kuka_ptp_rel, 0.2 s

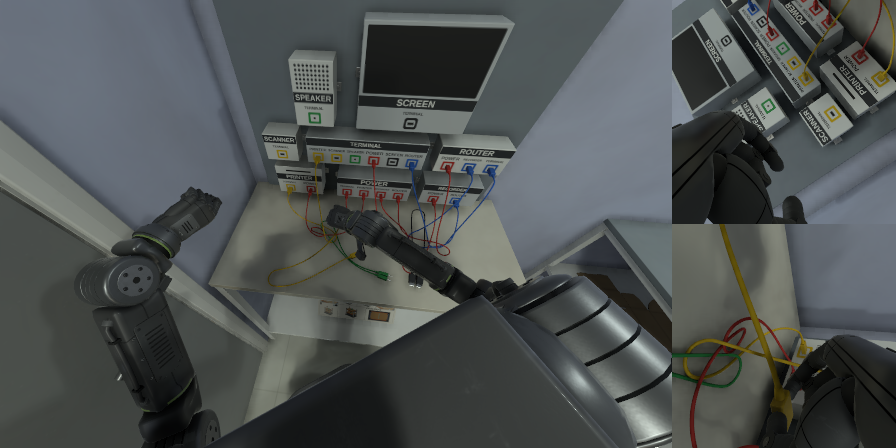R joints 4 35 -22 116 7 -55 -24, 516 -237 961, 51 -46 -73, 67 74 0, 5, tips 15 27 90, 15 52 92, 5 38 52, -8 36 47, -18 35 42. L joints 11 2 -6 130 33 -62 -102, 539 97 1179, 98 5 -18, -5 100 0, 14, tips 14 -21 90, 14 -58 91, 5 -37 62, -8 -34 55, -18 -33 50. Torso joints 853. Base. Head -25 52. Camera 120 -33 1516, 56 -26 -79, -42 -91 0

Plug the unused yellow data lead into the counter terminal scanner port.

R: PTP_REL {A1 6.78, A2 3.78, A3 -1.26, A4 -0.88, A5 8.87, A6 0.58, A7 -5.37}
R: GRIP(0.0)
R: SET_ring({ring_x 0.4, ring_y 1.4, ring_z 0.3})
L: PTP_REL {A1 -0.03, A2 0.01, A3 0.01, A4 0.07, A5 0.00, A6 -0.02, A7 0.01}
L: GRIP(14.3)
